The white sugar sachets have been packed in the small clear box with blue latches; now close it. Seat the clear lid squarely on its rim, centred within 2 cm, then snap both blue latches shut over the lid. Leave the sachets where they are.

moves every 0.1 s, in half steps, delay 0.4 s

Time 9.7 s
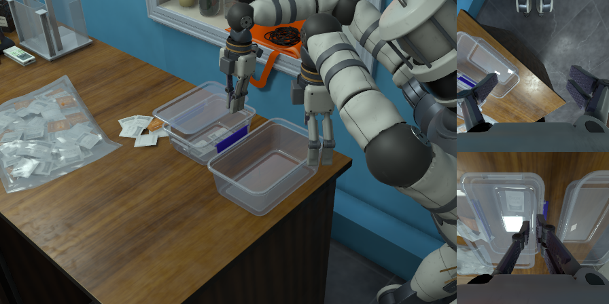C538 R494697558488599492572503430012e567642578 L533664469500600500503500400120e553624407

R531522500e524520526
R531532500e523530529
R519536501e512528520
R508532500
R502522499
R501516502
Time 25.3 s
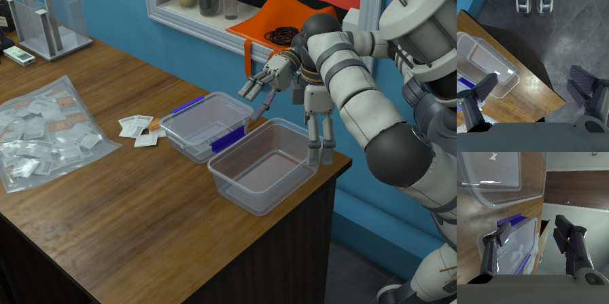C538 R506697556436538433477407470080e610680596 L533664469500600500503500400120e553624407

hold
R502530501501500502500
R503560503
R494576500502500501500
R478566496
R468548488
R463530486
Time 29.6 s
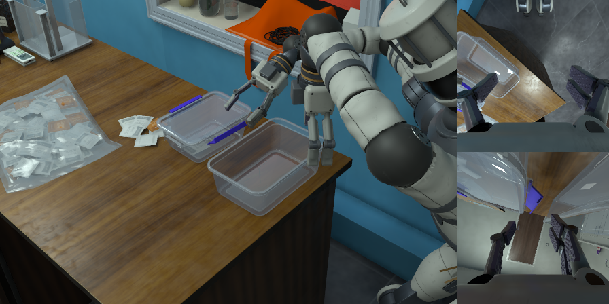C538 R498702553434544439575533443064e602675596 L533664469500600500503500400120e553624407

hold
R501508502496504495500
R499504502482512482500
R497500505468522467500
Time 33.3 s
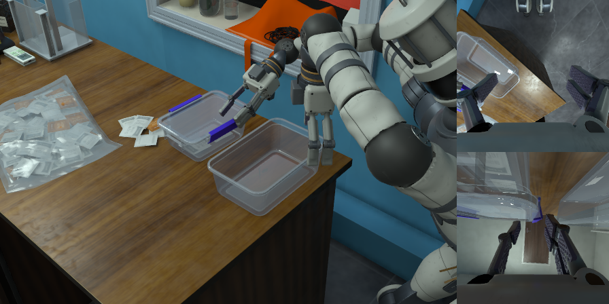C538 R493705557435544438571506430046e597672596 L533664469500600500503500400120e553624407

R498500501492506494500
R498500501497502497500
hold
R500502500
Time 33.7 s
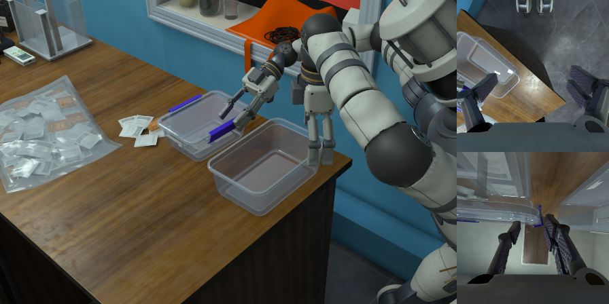C538 R493707558435544438571503429046e597672596 L533664469500600500503500400120e553624407

hold
hold
R500502500500500500504
hold
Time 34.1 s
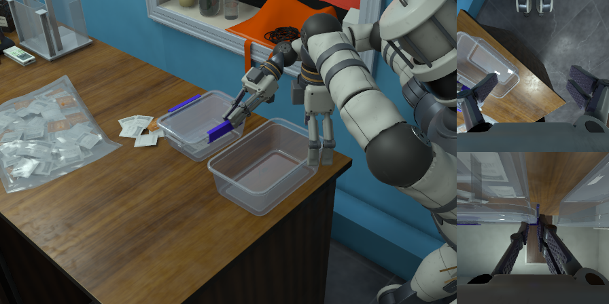C538 R493706558435544438570500428016e597672596 L533664469500600500503500400120e553624407

hold
R500500500500500500510
R500498500500500500515
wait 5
R500498500
R502480501
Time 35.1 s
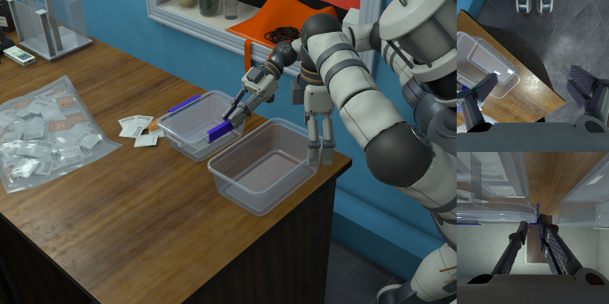C538 R493706558435544438569500428031e597672596 L533664469500600500503500400120e553624407

R503458503500500500539
R508432508
R512418511500500500540
R518414518500500500540
R521416521500500500540
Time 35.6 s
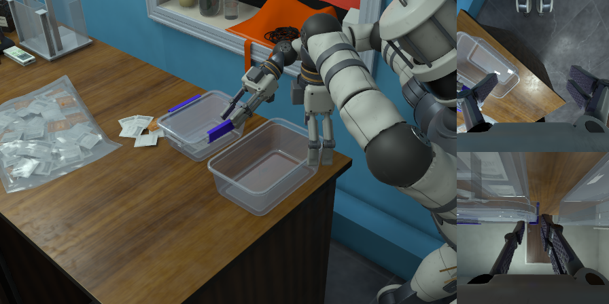C538 R493704558435544438569500428031e598672596 L533664469500600500503500400120e553624407

R523428523499500498540
R520442519500500500540e507494502
R512468513500500500540e505494503
R504488505500498500540e500494500
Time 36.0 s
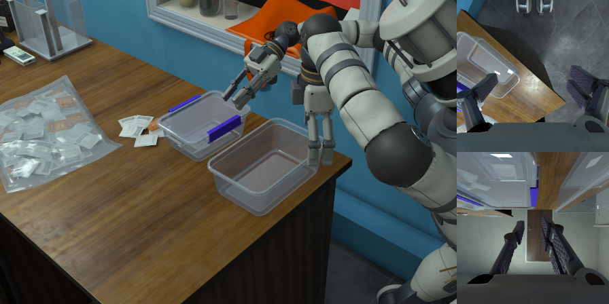C538 R496688561435544438569500428048e600673596 L533664469500600500503500400120e553624407

R500502500499498498539e496500501
Re498500501
hold
R500498500
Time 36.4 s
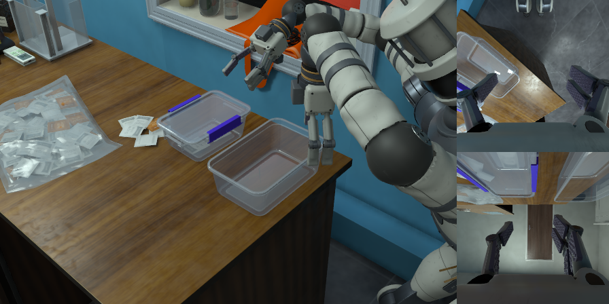C538 R499679564435544438569500428092e601672596 L533664469500600500503500400120e553624407

hold
hold
hold
hold
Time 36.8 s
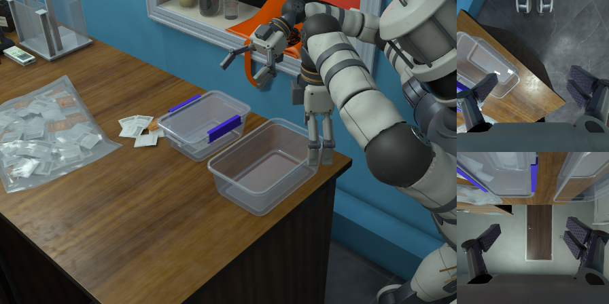C538 R499679564436544438570500428120e601672596 L533664469500600500503500400120e553624407

hold
hold
hold
hold
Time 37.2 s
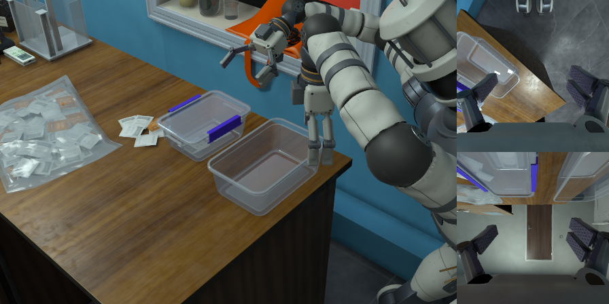C538 R499679564436544438570500428120e601672596 L533664469500600500503500400120e553624407

hold
hold
hold
hold
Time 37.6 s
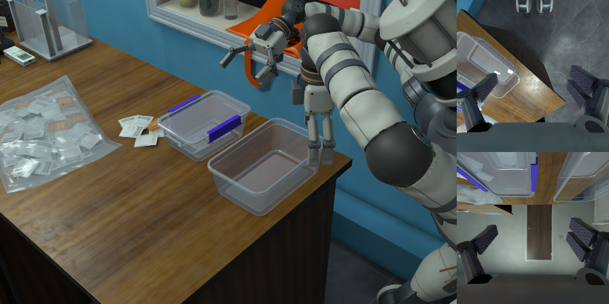C538 R499679564436544438570500428120e601672596 L533664469500600500503500400120e553624407

done
